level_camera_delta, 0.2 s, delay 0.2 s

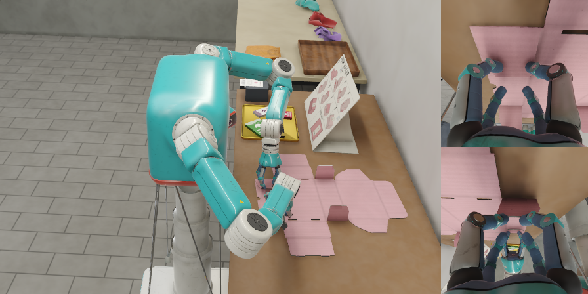R 213 1092 1244, -1 85 52, -74 -35 57, 33, tips 0 -21 121, 19 0 120, 0 25 123, -25 0 123. L 208 1145 1441, 1 95 -31, 68 22 70, 45, tips 0 30 123, 31 0 123, 0 -28 123, -28 0 123. Base. Camera 1174, 1 56 83, 100 -2 0

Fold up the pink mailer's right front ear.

R497512542496501502506t500493504i506500502m500500500r500500500 L501514501498499501503t500502502i502500503m500500500r500500500 B500500500
